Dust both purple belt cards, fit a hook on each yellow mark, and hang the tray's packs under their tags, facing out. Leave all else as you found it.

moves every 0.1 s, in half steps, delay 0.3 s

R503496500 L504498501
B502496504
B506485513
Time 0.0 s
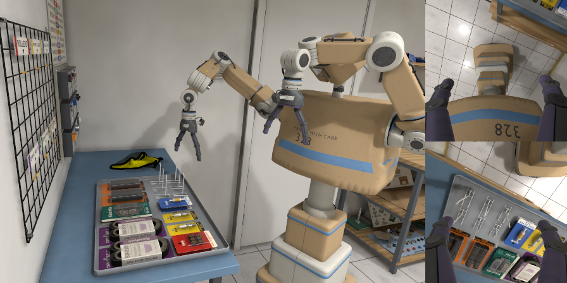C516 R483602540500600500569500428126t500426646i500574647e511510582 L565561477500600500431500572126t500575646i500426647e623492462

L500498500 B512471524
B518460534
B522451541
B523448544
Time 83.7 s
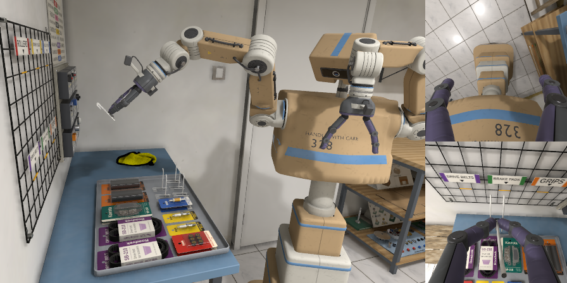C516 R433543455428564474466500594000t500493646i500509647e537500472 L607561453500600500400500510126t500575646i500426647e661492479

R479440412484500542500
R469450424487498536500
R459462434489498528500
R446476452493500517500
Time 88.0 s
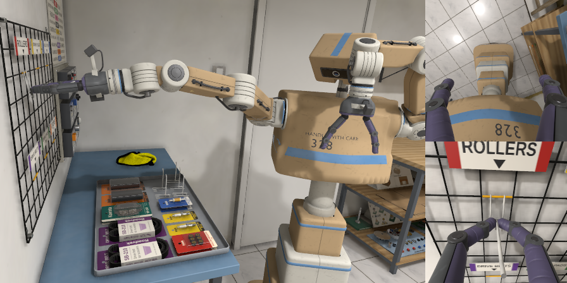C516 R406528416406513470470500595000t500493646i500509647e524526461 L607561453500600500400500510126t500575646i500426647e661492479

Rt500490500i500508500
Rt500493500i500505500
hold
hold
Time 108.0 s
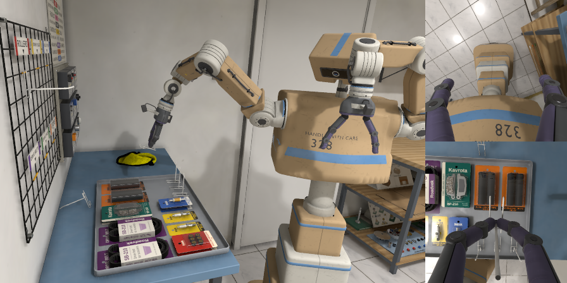C516 R445588526465593487466500594000t500492646i500508647e502505498 L607561453500600500400500510126t500575646i500426647e661492479

R444404461485500541500
R444406461485500541500
R442406460485500538500
R442406460485500538500e514490499
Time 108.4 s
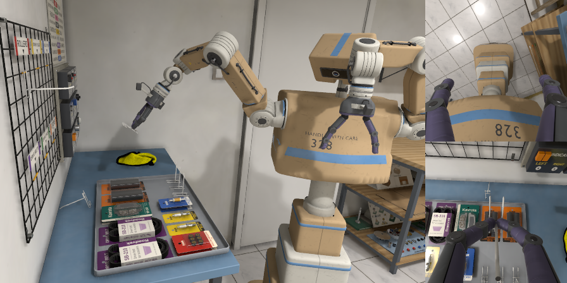C516 R430565516438575478466500594000t500492646i500508647e511497497 L607561453500600500400500510126t500575646i500426647e661492479

R442406460485500541500e513492498
R444406461487500539500
R442408460487500539500
R442412460485500538500
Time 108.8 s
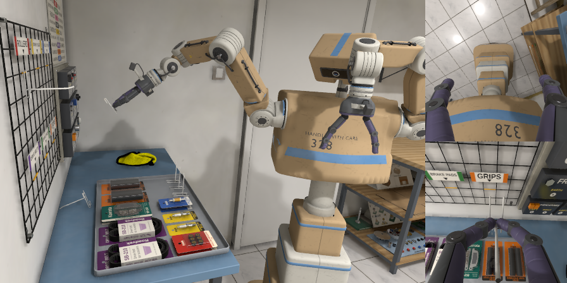C516 R417545507420553471466500594000t500492646i500508647e515494497 L607561453500600500400500510126t500575646i500426647e661492479

R438426461488500532500
R434442466490500526500
R432462469494502519500
R430478473496502510500e457530512
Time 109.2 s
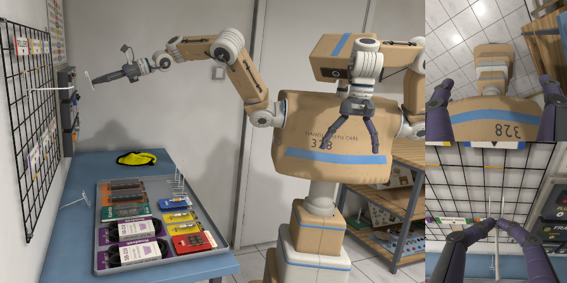C516 R405528498410530467466500594000t500492646i500508647e515495496 L607561453500600500400500510126t500575646i500426647e661492479

R444492482e460526518
R461496490e467524516
R477498493
R490498499
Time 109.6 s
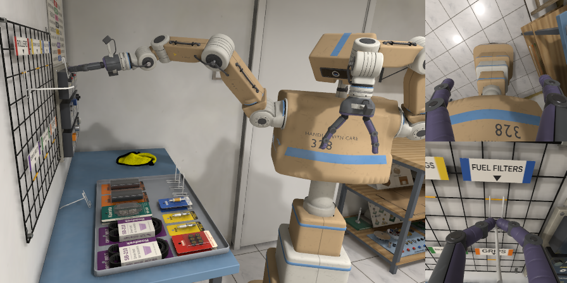C516 R388521491408520467466500594000t500492646i500508647e506501498 L606561453500600500400500510126t500575646i500426647e661492479

R499498501
hold
hold
hold
